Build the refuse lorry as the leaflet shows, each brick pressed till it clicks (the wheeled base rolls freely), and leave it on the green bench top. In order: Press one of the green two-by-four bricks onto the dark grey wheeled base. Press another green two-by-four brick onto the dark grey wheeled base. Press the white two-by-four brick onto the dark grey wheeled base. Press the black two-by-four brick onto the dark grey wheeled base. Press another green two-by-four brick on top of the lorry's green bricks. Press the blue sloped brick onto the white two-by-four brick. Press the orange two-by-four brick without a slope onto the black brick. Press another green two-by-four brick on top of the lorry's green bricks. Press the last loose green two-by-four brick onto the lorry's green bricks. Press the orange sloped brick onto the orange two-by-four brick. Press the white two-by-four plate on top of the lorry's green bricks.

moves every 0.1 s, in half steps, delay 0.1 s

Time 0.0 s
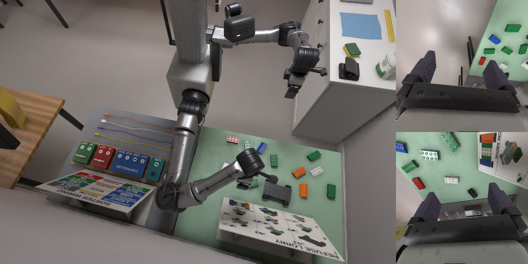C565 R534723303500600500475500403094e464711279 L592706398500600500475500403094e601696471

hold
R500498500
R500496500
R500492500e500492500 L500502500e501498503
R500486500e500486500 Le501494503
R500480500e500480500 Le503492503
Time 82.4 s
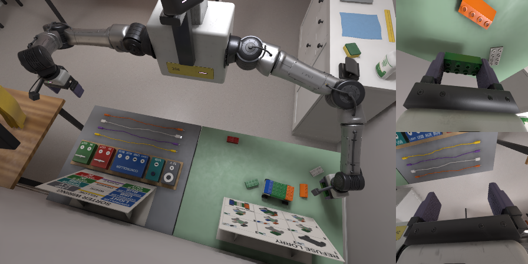C565 R359674380500600500403500524094e334663450 L627760294500600500480500598063e624671364

L395472493500434500500e500486497
L394476494500434500500e496492492
L394478492499434502500e493496487
L395478493500436503500e489496481
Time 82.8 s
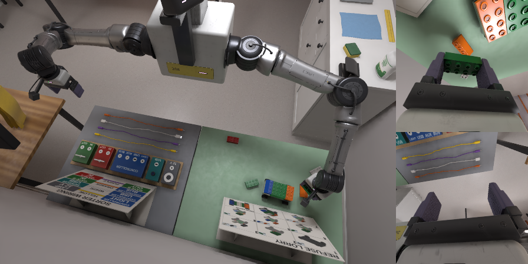C565 R359674380500600500403500524094e334663450 L605754293501600500438501579063e623669362

L395478493502436501500e484496472
L400480494502438501500
L411484493500444500500
L427492495500454500500
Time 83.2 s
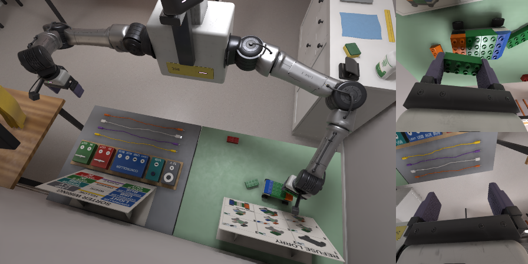C565 R359674380500600500403500524094e334663450 L585750291500600500411500546063e620669357

L453502498500468500500
L476512498500480500500
L493514499
L498512499
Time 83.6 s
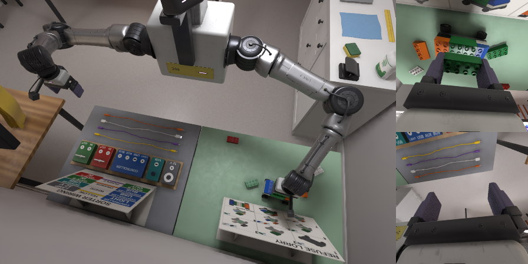C565 R359674380500600500403500524094e334663450 L578752291500600500405500531063e617670353

L500506500
hold
hold
hold
L500510500
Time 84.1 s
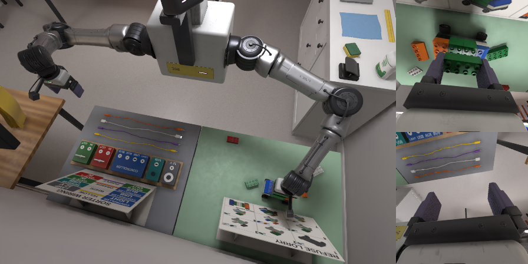C565 R359674380500600500403500524094e334663450 L578752291500600500405500531063e617670353

L500518503
L500524503
L500524503
L500520500
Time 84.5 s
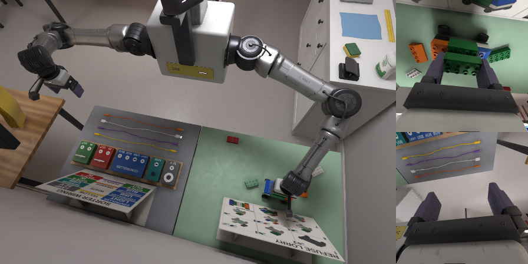C565 R359674380500600500403500524094e334663450 L578756291500600500405500531063e617671353

L500516500
L500512500
L500512500
L499512502
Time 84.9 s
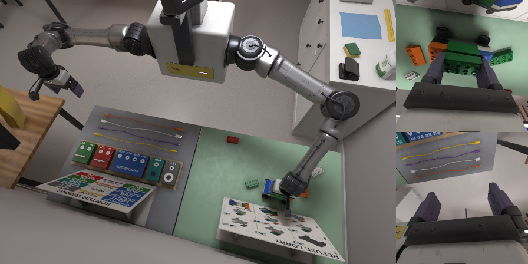C565 R359674380500600500403500524094e334663450 L578759291500600500405500531063e616673352

L497516503
L498522506
L497526507
L497528507
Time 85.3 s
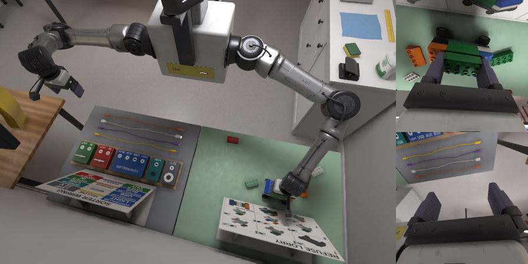C565 R359674380501600500403501524094e334663450 L579759291500600499405500531063e616673352

hold
hold
hold
hold
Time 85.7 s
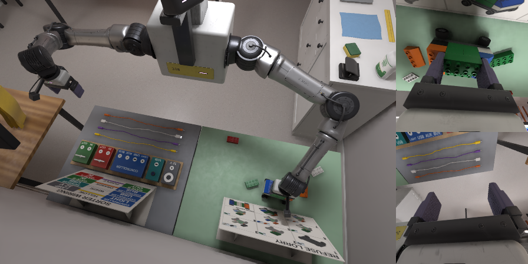C565 R359674380501600500403501524094e334663450 L578760291500600499405500531063e616673352

hold
L499510504500500500518
L500504500502500501522
L500502500
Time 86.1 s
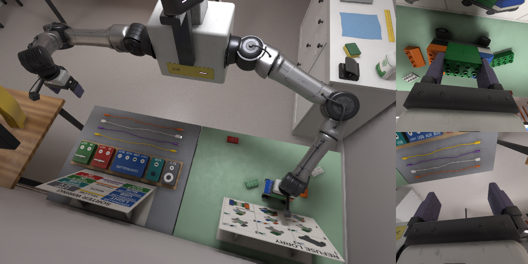C565 R359674380500600500403500524094e334663450 L578761291500600500405500531065e616673352

L500500500
hold
hold
hold
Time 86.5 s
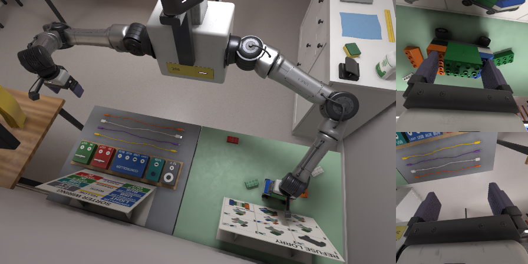C565 R359674380500600500403500524094e334663450 L578761291499600500405499531085e616673352

L500498500
L500480500
L495460503498498499492
L472452516498482499500
L445458530500466500500e506480505
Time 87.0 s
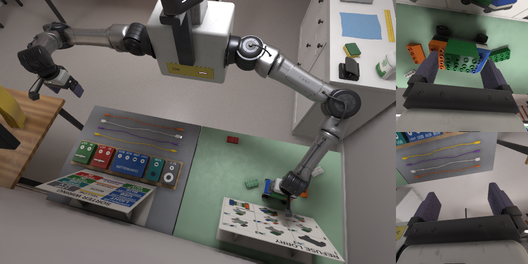C565 R359674380500600500403500524094e334663450 L576754292500600499404500527085e617671353

L421480544502454501500
L407504551502448501500
L409528553500446500500
L418542547500450500500
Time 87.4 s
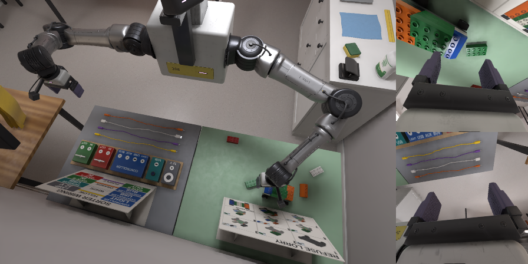C565 R359674380500600500403500524094e334663450 L559753302500600499400500492077e615672351

L442554533502464501500
L467558519502482501500
L488548508500492500500
L497534503
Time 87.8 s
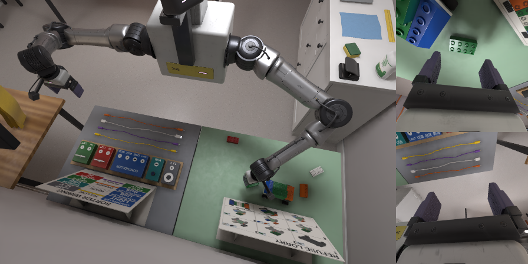C565 R359674380500600500403500524094e334663450 L551764307500600500403500475077e610678346

L500518500500500500500
hold
hold
hold
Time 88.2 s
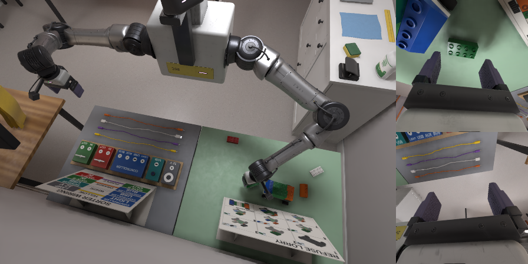C565 R359674380500600500403500524094e334663450 L551767307500600500403500475077e610679346

L503516500e495498493
L503532500e491510492
L501544498e488520493
L500546500500502500474e486520492
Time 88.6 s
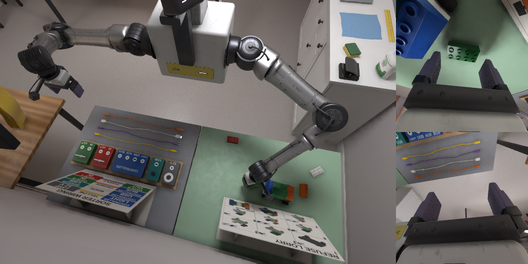C565 R359674380500600500403500524094e334663450 L551772307500600500403500475077e608681345

L500538500
L500526500
L500512500
hold
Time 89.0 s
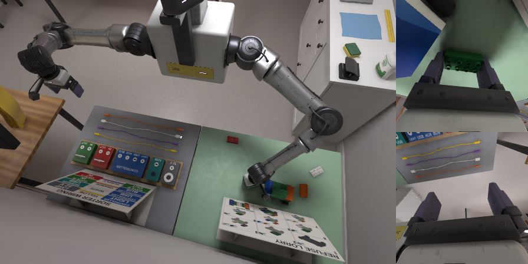C565 R359674380500600500403500524094e334663450 L551778307500600500403500476063e606683343

L500502500500500500490
L500502500500500500490
L500502500500500500490
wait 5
L500484500
L500462500
L504436498500510500500
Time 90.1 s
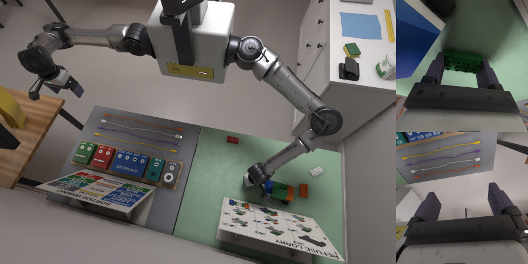C565 R358674380500600500403500524094e334663450 L551776307500600500403500476063e607682344

L510422498500520500500
L522412495500530500500
L538412492500534500500
L561426488500536500500
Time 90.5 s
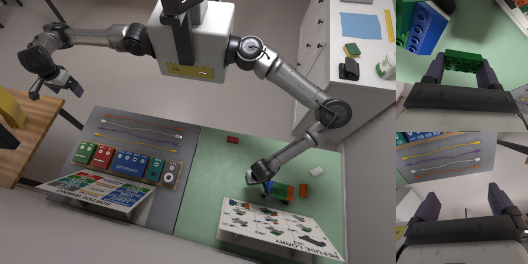C565 R359674380500600500403500524094e334663450 L554760306500600500400500491063e614674350

L579446484500536500500
L589468482501534498500
L588484481501532498500
L576496482500528500500e519486528
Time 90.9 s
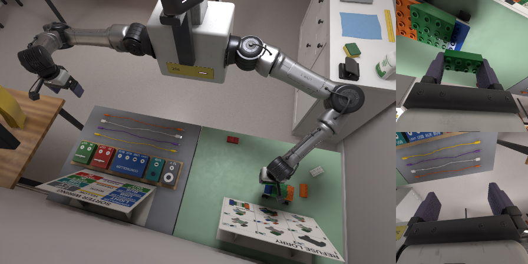C565 R359674380501600500403501524094e334663450 L568750303500600500401500513063e620670357

L561502488500524500500e510488516
L539510493500516500500e505498509
L517516495500508500500e500504500
L504518498
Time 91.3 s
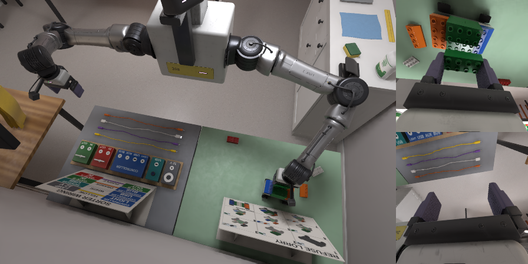C565 R359674380500600500403500524094e334663450 L581750301500600500405500530063e622668361

L501512498
hold
hold
hold
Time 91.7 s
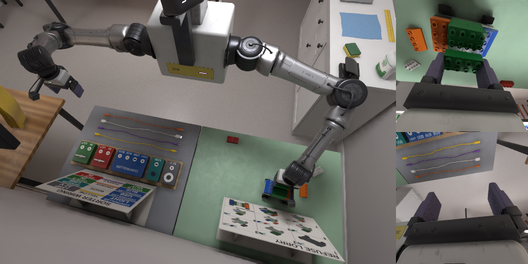C565 R359674380500600500403500524094e334663450 L581752300500600500405500531063e622669360

L499508502500502500500
L500518500
L500524500
L498522499
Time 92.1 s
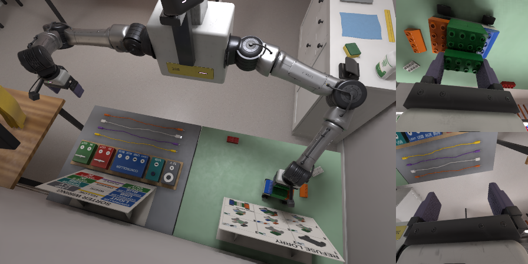C565 R359674380500600500403500524094e334663450 L581755300500600500405500532063e621669360

L500520497
L501516498
L500512500
L500510500
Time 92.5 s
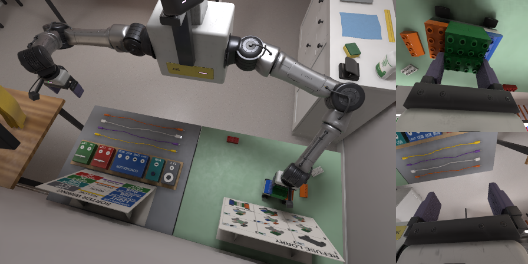C565 R359674380500600500403500524094e334663450 L581759300500600500405500531063e621671358

L499512502
L499514502
L496520505
L497526507
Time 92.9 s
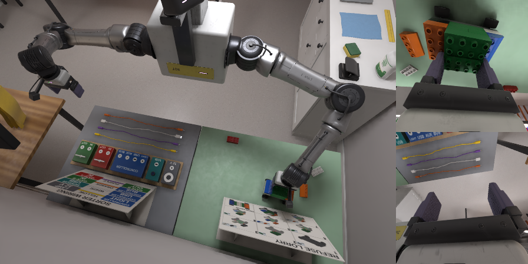C565 R359674380501600500403501524094e334663450 L582759300500600500405500531063e620671358

L495526509
hold
hold
hold
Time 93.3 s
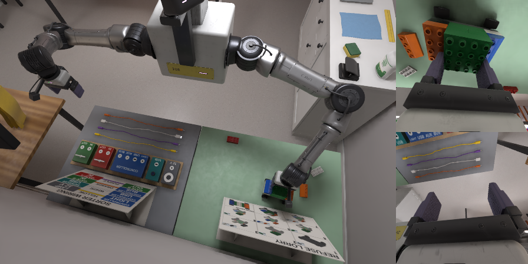C565 R359674380501600500403501524094e334663450 L581760300500600499405500531063e620671358

L499512504501500498518
L499504502501500498522
L499502502
L500502500
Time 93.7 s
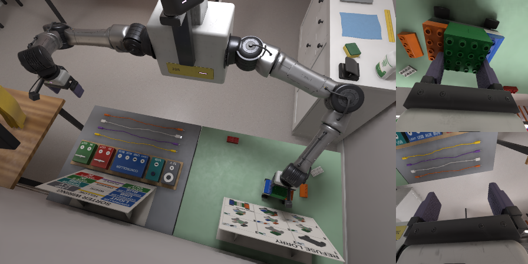C565 R359674380500600500403500524094e334663450 L581760300500600500405500531067e620671358

hold
hold
hold
L500496500
L503480500500502500500
